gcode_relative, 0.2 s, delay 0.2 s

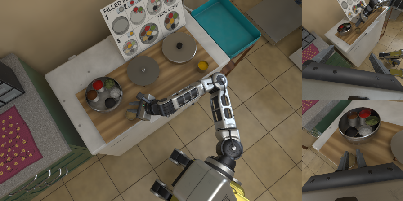R 513 -156 940, 71 26 -66, 34 -94 0, 22. L 352 246 1137, 43 -74 -52, -88 -20 -43, 110. Base. Camera 299 -8 1888, 15 -23 -96, -84 -54 0

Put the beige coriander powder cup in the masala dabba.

T1 G91 G1 X-0.9 Y-0.6 Z-3.5
